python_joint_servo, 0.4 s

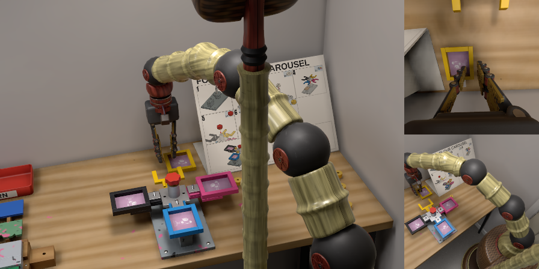R joints -27 37 19 60 0 64 20, 691 334 43, 0 0 -100, -12 99 0, 29. Torso joints 121. Camera -799 341 1059, 84 -7 -54, -11 -99 -5
arm.servo_j([-0.467, 0.651, 0.330, 1.044, 0.000, 1.112, 0.351])
arm.gripper.move(0.029)
torso.move(0.121)

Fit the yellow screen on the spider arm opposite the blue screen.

arm.servo_j([-0.466, 0.662, 0.342, 1.048, 0.001, 1.084, 0.350])
